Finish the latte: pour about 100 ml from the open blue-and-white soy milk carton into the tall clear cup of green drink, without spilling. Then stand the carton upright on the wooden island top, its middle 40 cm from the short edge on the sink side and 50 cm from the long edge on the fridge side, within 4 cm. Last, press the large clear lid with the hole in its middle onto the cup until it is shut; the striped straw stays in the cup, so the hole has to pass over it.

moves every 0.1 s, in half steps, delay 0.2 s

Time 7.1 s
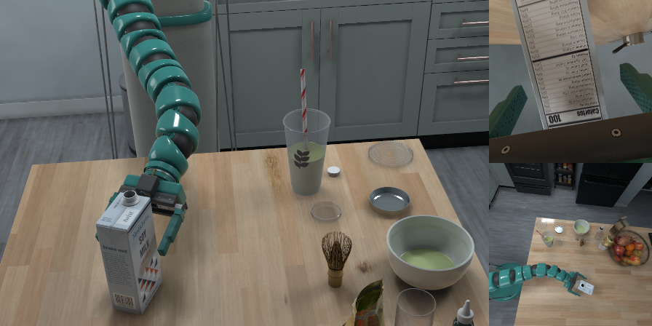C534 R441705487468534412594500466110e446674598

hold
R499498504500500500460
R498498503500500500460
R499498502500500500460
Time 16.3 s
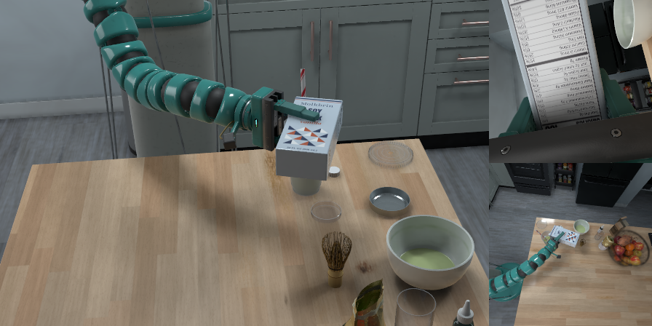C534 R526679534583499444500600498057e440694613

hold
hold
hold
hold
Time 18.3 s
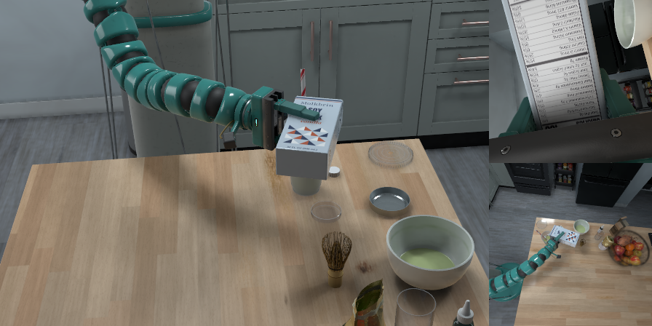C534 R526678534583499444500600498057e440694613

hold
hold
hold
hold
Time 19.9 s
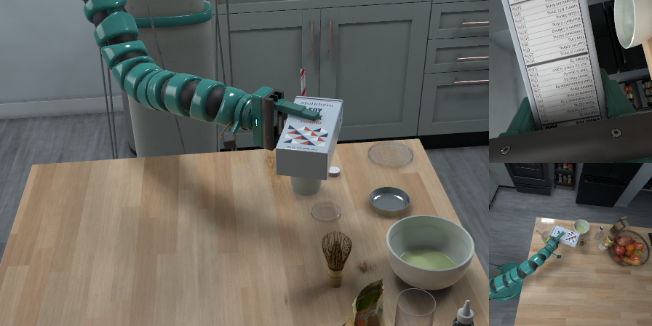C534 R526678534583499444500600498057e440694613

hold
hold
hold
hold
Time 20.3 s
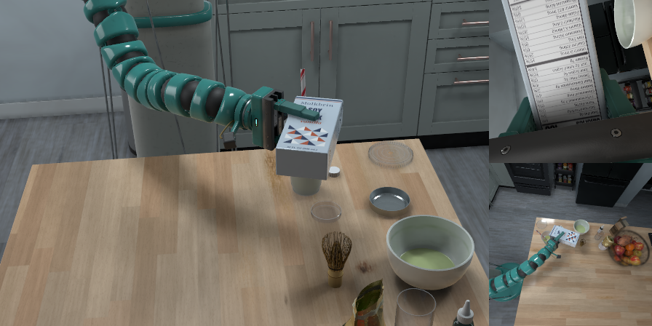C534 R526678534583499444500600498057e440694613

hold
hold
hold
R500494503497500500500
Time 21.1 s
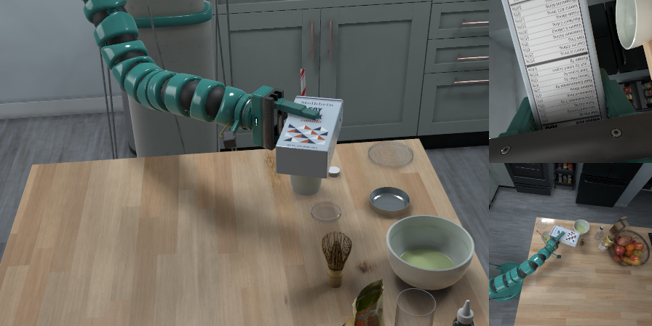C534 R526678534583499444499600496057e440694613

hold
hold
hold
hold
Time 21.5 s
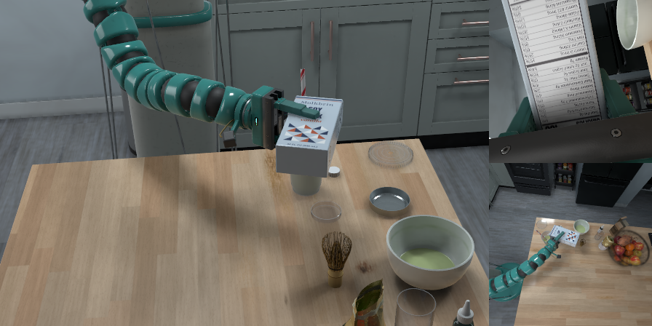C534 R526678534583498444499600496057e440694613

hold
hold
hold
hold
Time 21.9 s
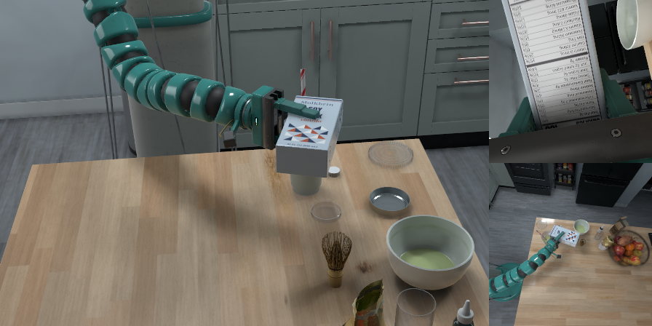C534 R526678534583498444499600496057e440694613

hold
hold
hold
hold
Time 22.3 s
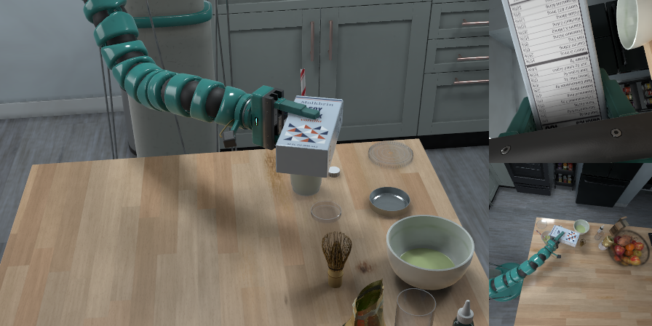C534 R526678534583498444499600496057e440694613

R499494504497500500500
R501492506494500501500
hold
R500496503500500500500
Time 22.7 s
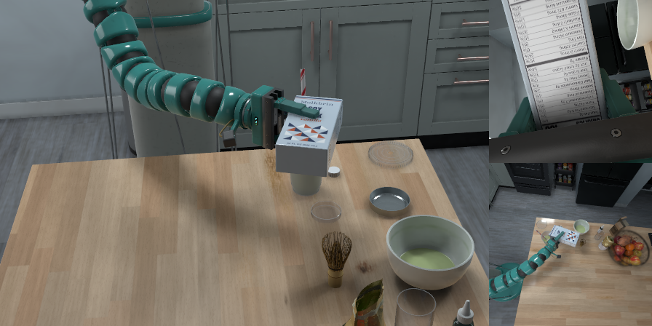C534 R526677534583498444499600495057e440694613

R499504502510500497500
R500512500522500495500
R500510500529500492500
R499500502529500492500
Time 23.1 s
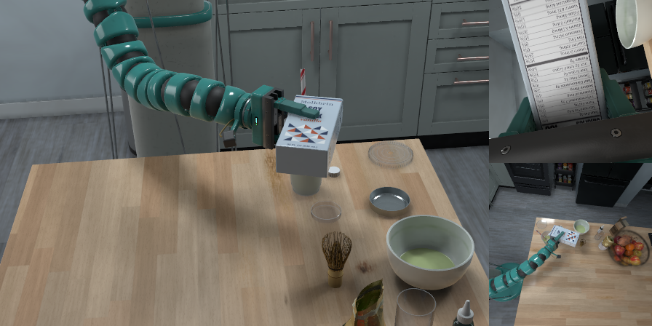C534 R526678534583500444500600499057e440694613

R499492504529500492500
R502486507529500492500
R502484507526500493500
R502490507526500493500
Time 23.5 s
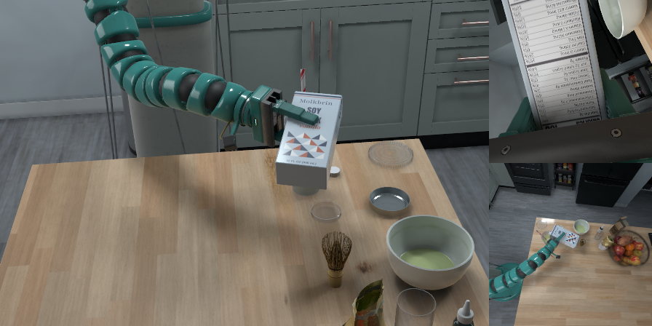C534 R526679534583508445505597522057e440691612

R503496510527500491500
R503498510527500491500
R503500512526500493500
R500500510526500493500
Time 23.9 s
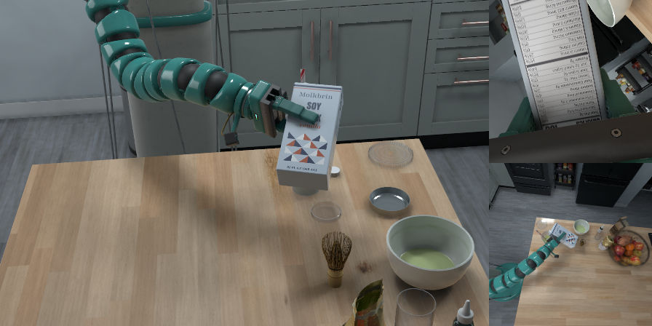C534 R526678535584515447511590543057e440688610

R481500495527504491500
R462504477529508490500
R451508468529510490500
R448508466529512490500
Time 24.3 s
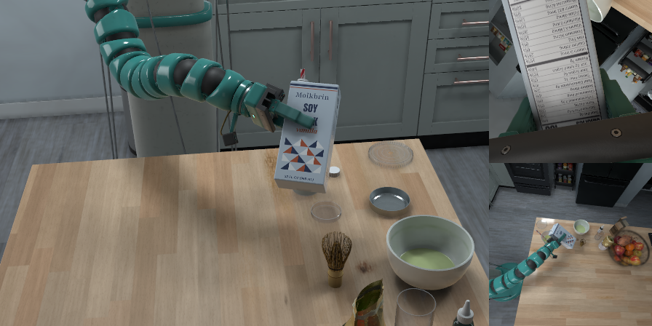C534 R524679535584522450517577561057e439686609

R448508466529512490500
R445512466530512488500
R443516465528512487500
R442518464528512487500
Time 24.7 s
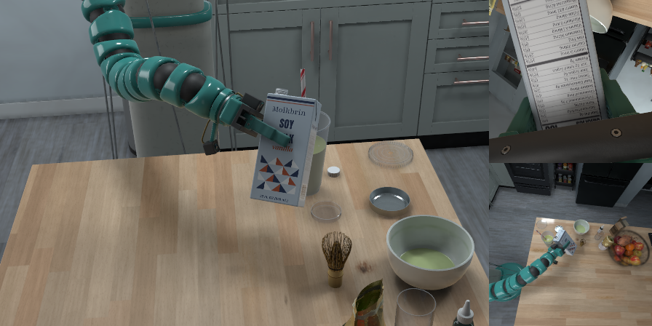C534 R513681527581527448528559575057e433685604

R438520458528514487500
R437522457527514486500
R434522458527514486500
R433524456527516486500
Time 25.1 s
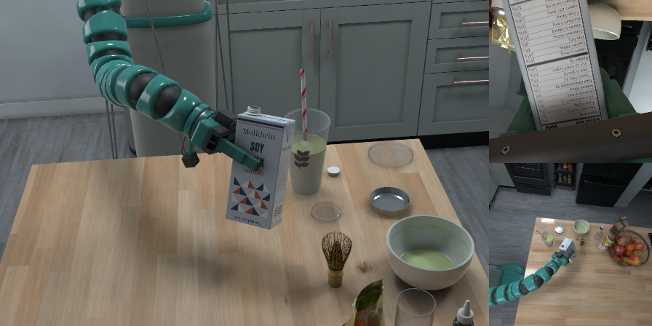C534 R500686518579531447541538583057e425684600

R431526455525516484500e463488478
R433526456524516486500e465486477
R442520461522514489500
R454524474517510491500
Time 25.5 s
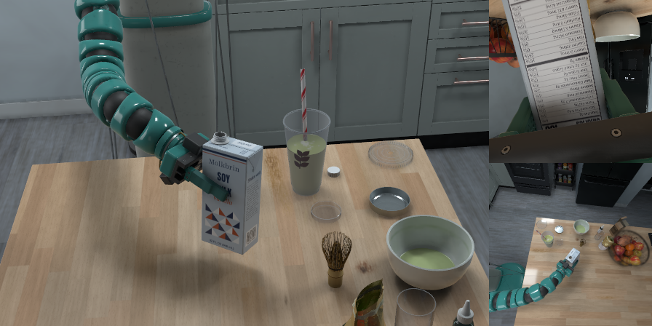C534 R486692508578532446552515584057e417684595

R471532485511508493500
R483538492508504496500
R493536497504502498500
R497528500
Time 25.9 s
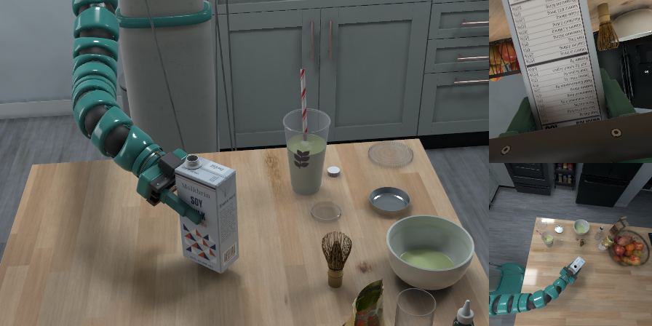C534 R477699502576534444559502581057e412683592

R502518504
hold
hold
R500496503500500500500
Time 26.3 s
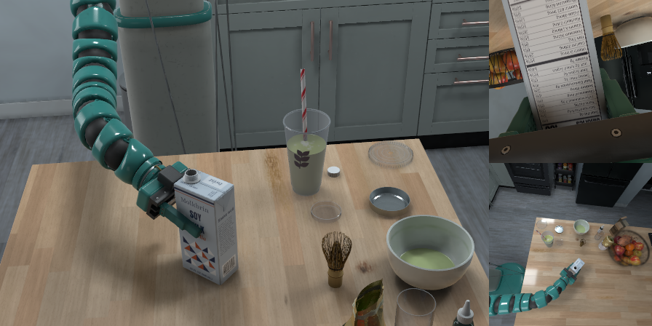C534 R476705502575534444560501580057e412685592

R502498501501500498540
R502498501500500500540
R500496503500500500540
R500496503500500500540
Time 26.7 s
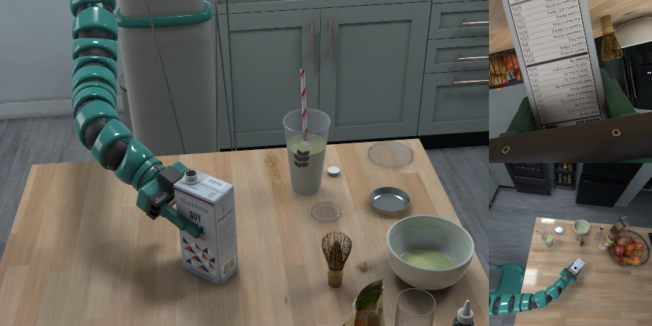C534 R476705502576534444559500580057e412685592

R502500504500500500540
R502500501500500500519
hold
R500498503
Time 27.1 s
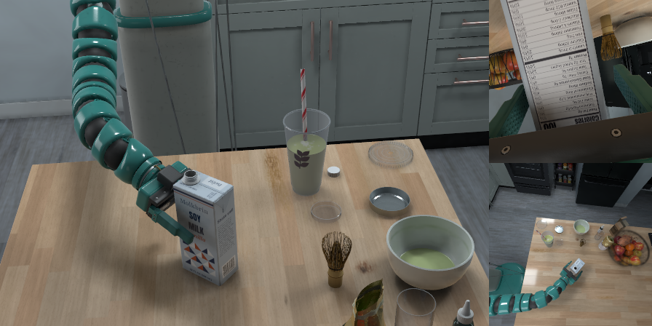C534 R476705502576534444560500580097e412685592

R498496506
R486490514
R469482526
R454472538
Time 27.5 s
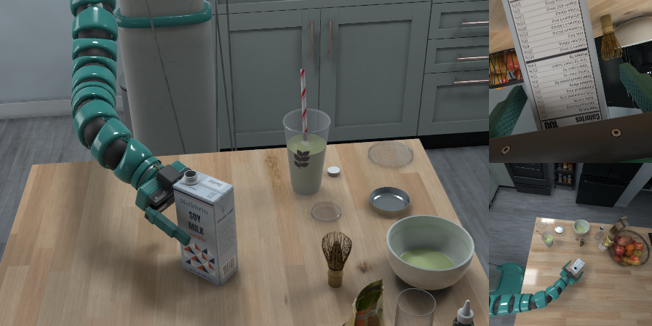C534 R475704502576534444560500580110e411685592

R449468544
R457472538
R470480528
R488490516
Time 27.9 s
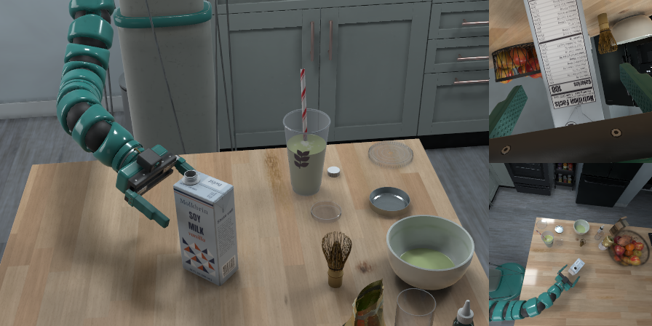C534 R465699510575535443560500580110e402689597

hold
hold
hold
hold
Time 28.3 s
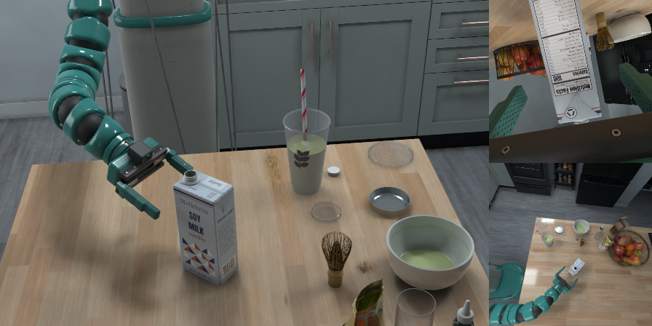C534 R462697512575534444560500580110e397690600

R514478496495498506500
R527458486490496510500
R543436478485494516500
R551420474481492521500
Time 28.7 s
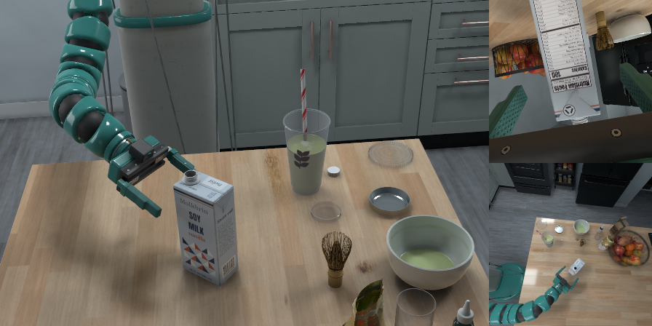C534 R464695511575535444559503581110e398689599

R560412473478490524500
R563414476477490525500
R567416480476488527500
R575416483475488528500
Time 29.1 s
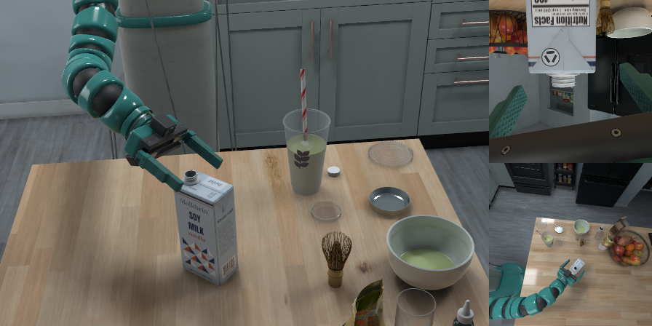C534 R475678505574538444551523583110e408675592

R580422490473486530500
R585428496471484533500
R589432504468484536500
R591442514467482538500
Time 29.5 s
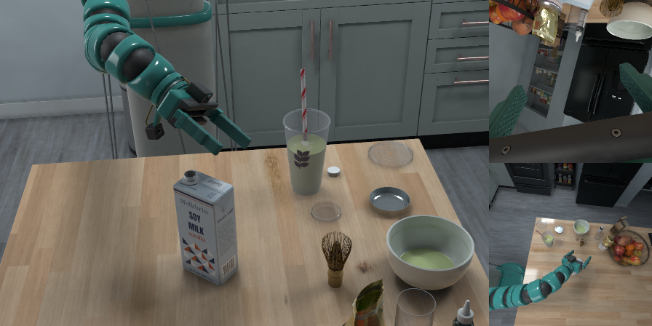C534 R491662501572542444535548581110e424657586

R597450523466480539500
R593464531468478541500
R593478544468476541500
R588488550466474542500
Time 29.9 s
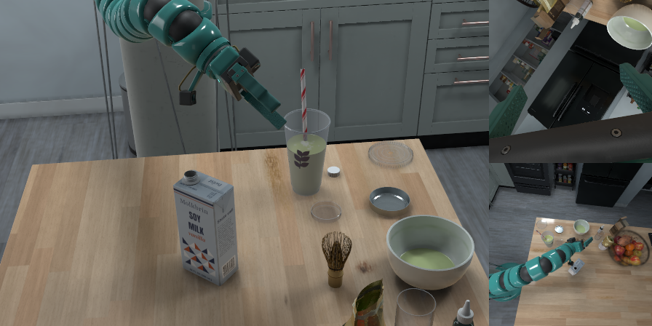C534 R510650504567548444507572569110e441641587

R586502559468474541500
R583512566469474542500
R576524571470472540500
R572530576470472540500
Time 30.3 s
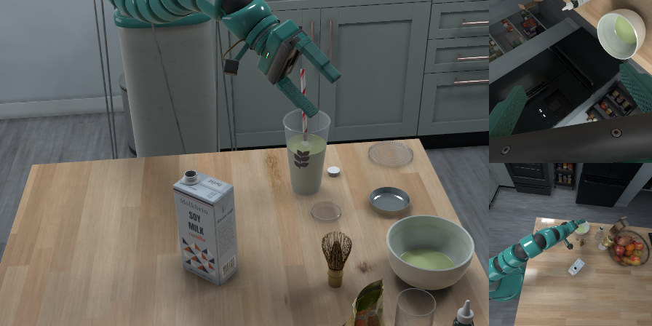C534 R529649515563554444472583548110e457633593

R567540579472472539500
R563542581473470537500
R558546585474470536500
R552550585474470536500e548538559
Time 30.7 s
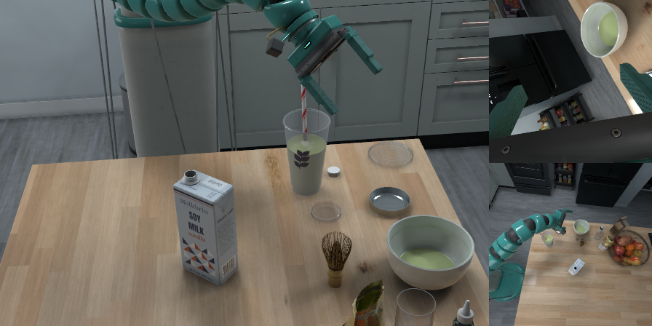C534 R544657531558560445440577520110e469636604

R548558584477470535500e545540562
R545560585477470535500e543538555
R543556583478470534500
R541558584479470532500
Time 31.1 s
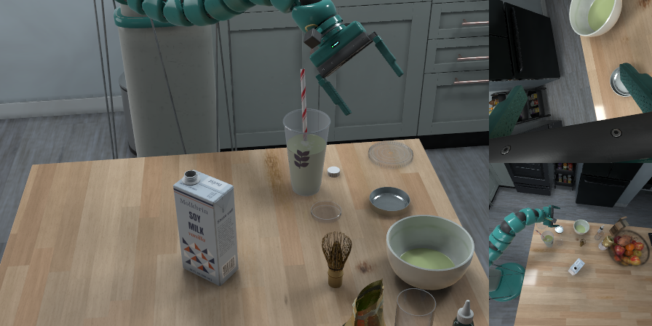C534 R555669549554565446420560491110e479644616

R539562585479470532500
R538564587479470532500
R537562586482468532500
R535560587482468532500
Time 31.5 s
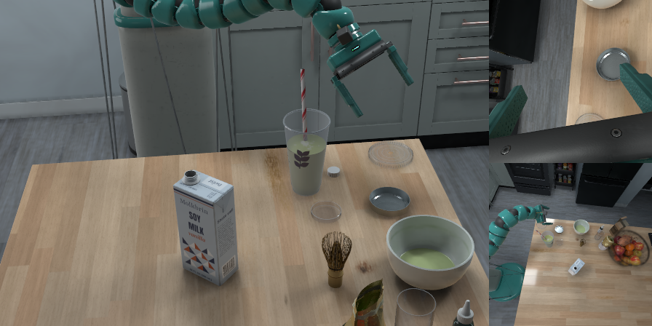C534 R564682567550569447414535464110e486651628

R533554583482470529500
R530550575484472526500
R525536558489478520500
R516524538493486515500
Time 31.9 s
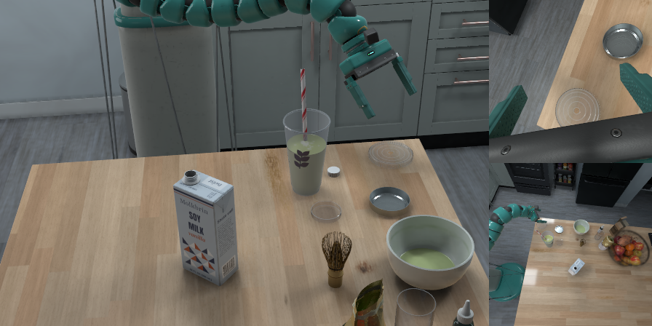C534 R572695584546573449419510442110e492656640

R505512519497492507500
hold
R498500503
hold
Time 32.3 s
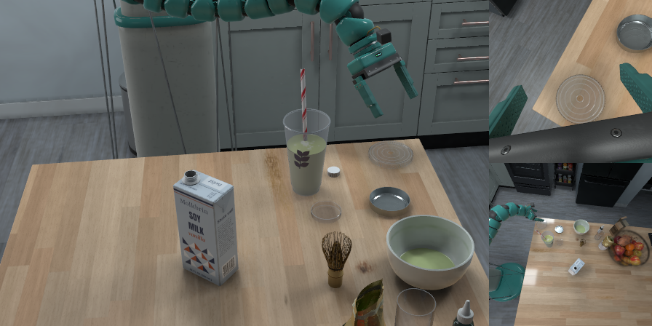C534 R575699591544574449425500434110e495656645

hold
hold
R497498500
hold
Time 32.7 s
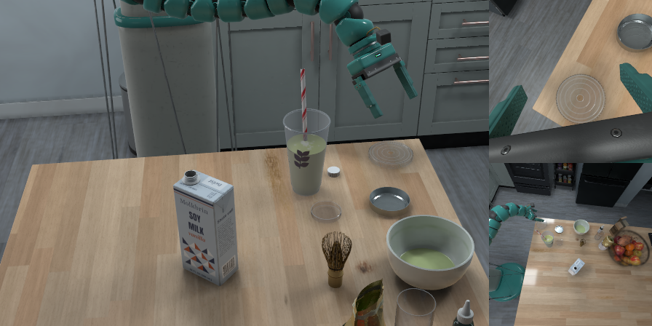C534 R575700591544574450425500434110e495656645

R496498502
hold
hold
hold
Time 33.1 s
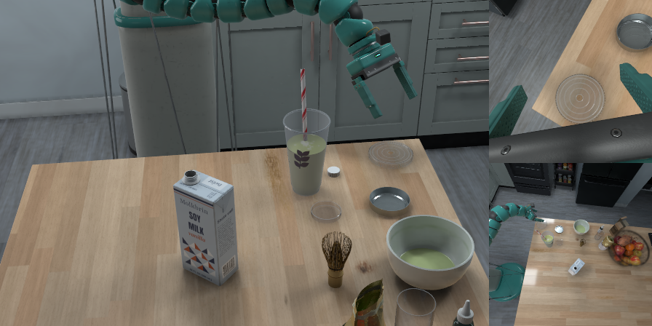C534 R575700591544574450425500434110e495656645

R499502502e502506501
R499516502e503520502
R499532502e503534502
R499544502e500540500
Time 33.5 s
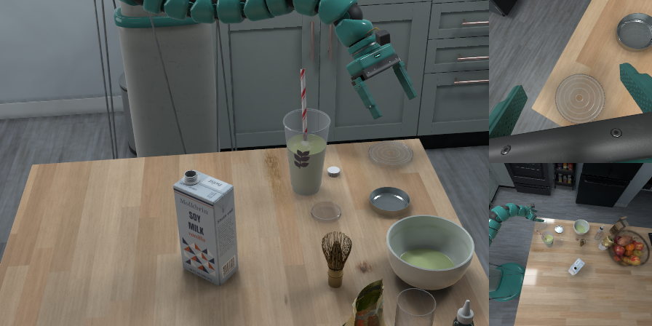C534 R575700591544574450425500434110e495657645

R499544504e500540500
R498536503e501538498
R499522502e501532498
R499510502e501520498
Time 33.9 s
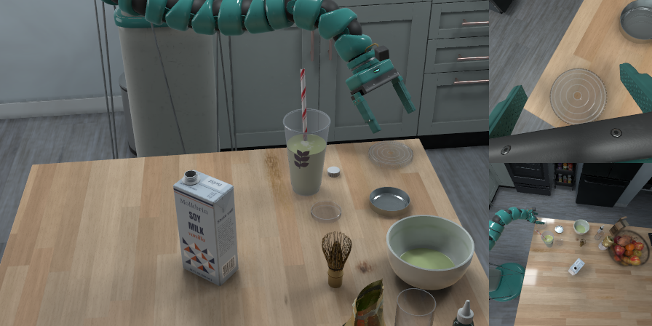C534 R575710591544574450425500434110e495665646

R499500502e501506498
Re502498497
hold
hold
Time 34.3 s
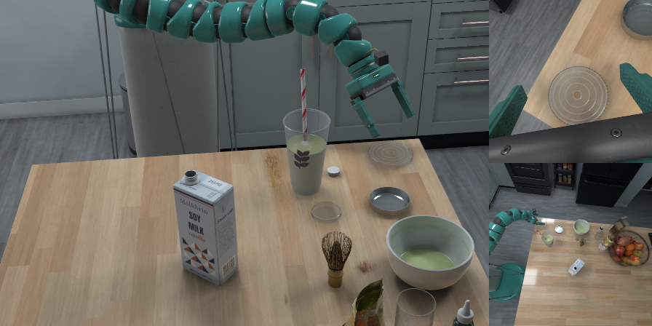C534 R575712591544574450425500434110e495669646

R499522502
R498544503
R498554503
R499550504
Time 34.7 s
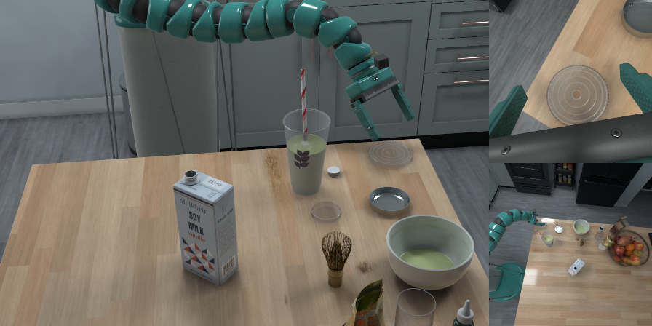C534 R575715591544574450425500434110e495670645

R499544504
R499538504
R500530503
R499526502
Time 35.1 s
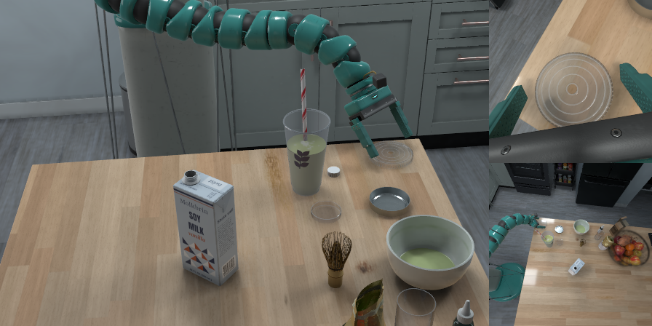C534 R575726591544574450425500434110e495675646

R496516502
R499504502
hold
hold
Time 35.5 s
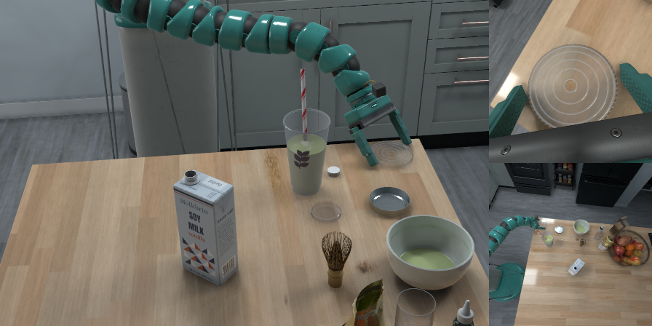C534 R575731591544574450425500434110e495676646

hold
R499498502500500500460
R499498502500500500460
R499498502500500500460
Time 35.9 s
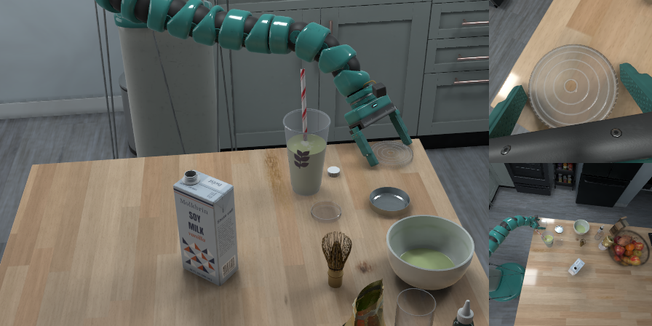C534 R575731591544574450425500434110e495676645

hold
R499498502500500500460
R499498502500500500490
R498486503500500500490
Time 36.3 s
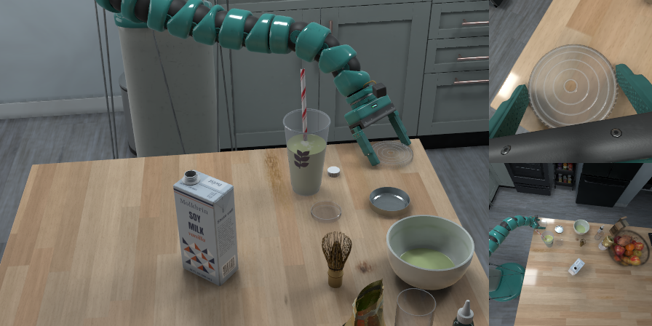C534 R575731591544574450425500434101e496676645

R498464503500500500490
R497450500
R499454502
R502466501e505490504
